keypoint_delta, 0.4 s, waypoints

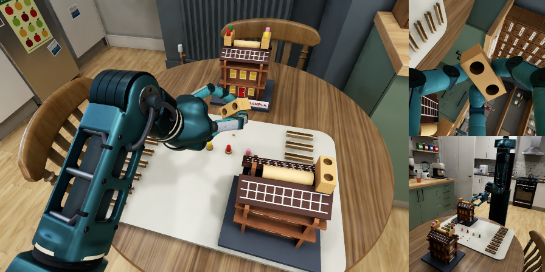R 40 322 353, 74 36 57, 40 -91 6, 24, tips 0 -18 150, 23 13 153, -14 8 150. Base. Camera 588, -4 74 68, 100 5 0

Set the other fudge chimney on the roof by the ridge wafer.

R495479505519516446518554419t500508497i478488489m513492492 B500500500
